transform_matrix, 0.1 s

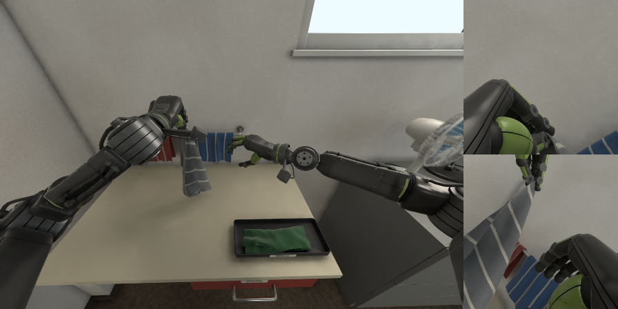R 554 -18 1063, 35 61 -71, 37 60 70, 47, tips 15 16 124, 21 78 126, 4 78 125, -13 78 121, -27 80 109. L 559 147 1196, 75 0 -66, -66 0 -75, 0, tips 13 -43 124, 22 -49 125, 2 -48 125, -13 -47 122, -28 -49 109. Base. Head 0 34. Camera 112 -1 1379, 82 0 -57, 0 -100 0
right matrix: -0.857 0.375 0.355 0.554 0.516 0.603 0.609 -0.018 0.014 0.704 -0.710 1.063; gripper: 0.047; thumb: 0.015 0.016 0.124; index: 0.021 0.078 0.126; middle: 0.004 0.078 0.125; ring: -0.013 0.078 0.121; little: -0.027 0.080 0.109
left matrix: 0.003 -0.658 0.753 0.559 -1.000 -0.002 0.002 0.147 0.000 -0.753 -0.658 1.196; gripper: 0.000; thumb: 0.013 -0.043 0.124; index: 0.022 -0.049 0.125; middle: 0.002 -0.048 0.125; ring: -0.013 -0.047 0.122; little: -0.028 -0.049 0.109
base: 0.000 0.000 0.000
head: -0.002 0.602

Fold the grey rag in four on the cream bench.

right matrix: -0.812 0.452 0.370 0.549 0.581 0.564 0.587 -0.029 0.057 0.691 -0.720 1.061; gripper: 0.048; index: 0.021 0.079 0.125; ring: -0.012 0.078 0.122
left thumb: 0.018 -0.071 0.110; index: 0.019 -0.032 0.118; middle: 0.005 -0.040 0.121; little: -0.028 -0.050 0.109
